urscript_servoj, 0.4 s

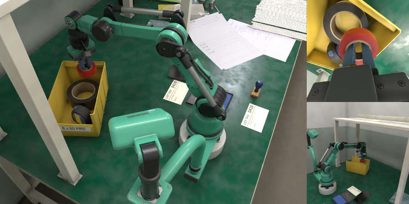R joints -2 39 100 0 90 23, 421 13 147, -1 0 -100, -36 -93 1, 12. Camera -95 508 766, 31 -57 -76, -88 -48 0
servoj([-0.0330, 0.6774, 1.7413, -0.0035, 1.5795, 0.4016])
rq_move(216)

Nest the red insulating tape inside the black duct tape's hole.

servoj([-0.0881, 0.8412, 1.9305, 0.0005, 1.5717, 0.4829])
rq_move(208)
